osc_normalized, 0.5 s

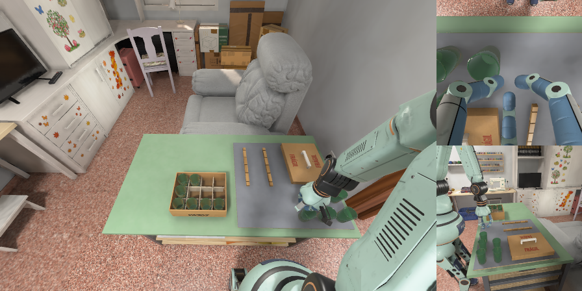R 292 -110 916, 0 1 -100, 47 88 1, 17, tips 0 -17 147, 15 9 146, -14 8 146. Base. Camera 45 214 1567, 64 4 -77, 6 -100 0

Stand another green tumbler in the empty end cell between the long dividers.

[-0.008, -0.090, -0.039, 0.000, 0.000, 0.000, 0.75, 0.000, 0.000, 0.000, 0.000, 0.000, 0.000, 0.000, 0.000, 0.000, 0.000, 0.000, 0.000]
